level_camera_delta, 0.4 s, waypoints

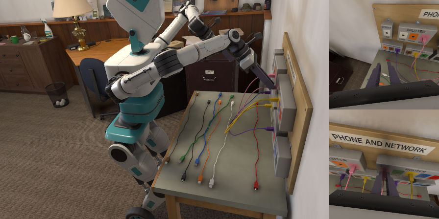R 390 487 922, 62 76 -21, -31 0 -95, 14. L 290 466 1228, 67 74 8, 13 0 -99, 25. Base. Camera 769, -6 52 85, 99 11 0

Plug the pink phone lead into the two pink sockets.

R516500495500500497486 L502501500500500500500 B500500500
